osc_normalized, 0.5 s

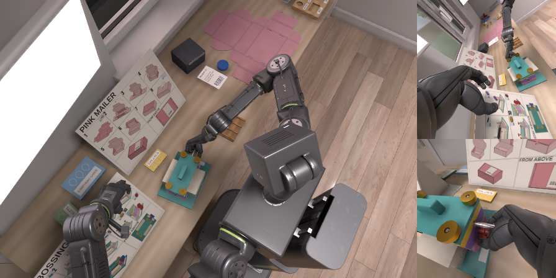R 360 -70 38, -33 69 -65, 94 16 -30, 13, tips 9 22 104, 12 58 105, 5 37 59, -8 34 53, -18 33 47. L 401 219 324, 0 0 -100, -38 92 0, 40, tips 12 -13 104, 20 -66 105, 6 -66 105, -8 -34 55, -18 -33 50. Base. Camera 123 236 1178, 19 -34 -92, -85 -53 2

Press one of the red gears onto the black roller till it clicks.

[0.008, -0.019, -0.002, -0.013, 0.000, -0.018, 1.00, 0.009, 0.006, -0.007, 0.000, 0.000, 0.000, 0.001, 0.000, -0.021, 0.001, -0.001, -0.013, -0.003, 0.000, -0.013, 0.000, -0.008, 0.001, 0.000, 0.000, 0.000, 0.01, 0.000, 0.000, 0.000, 0.000, 0.000, 0.000, 0.000, 0.000, 0.000, 0.000, 0.000, 0.000, 0.000, 0.000, 0.000, 0.000, -0.002, -0.001]
